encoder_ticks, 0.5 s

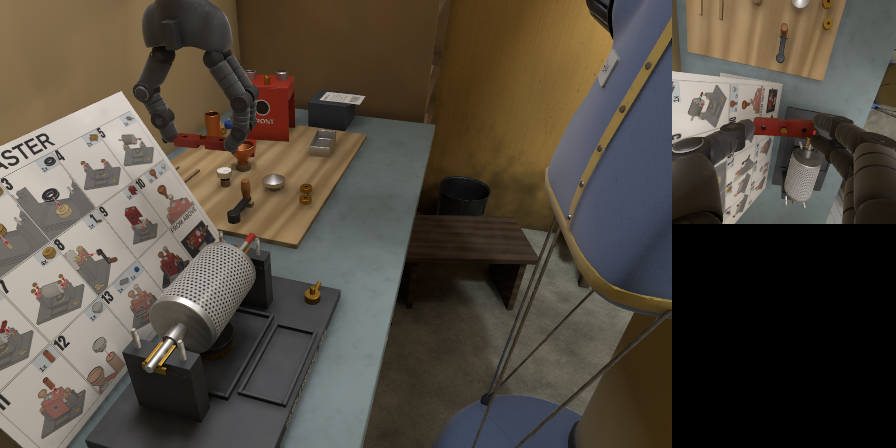R joints 124 9 -113 100 -68 30 -2, 709 93 1039, -1 -1 -100, -100 -3 1, 74, tips 0 -50 176, 15 47 178, -15 47 178. Torso joints 605. Camera 420 673 1293, 13 -83 -55, -98 -18 3
3458,2155,761,3186,1272,2391,2023,74,0,-50,176,15,47,178,-15,47,178,605

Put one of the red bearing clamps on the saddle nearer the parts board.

3409,2089,810,3218,1280,2344,2201,60,0,-42,175,15,41,177,-15,40,177,606
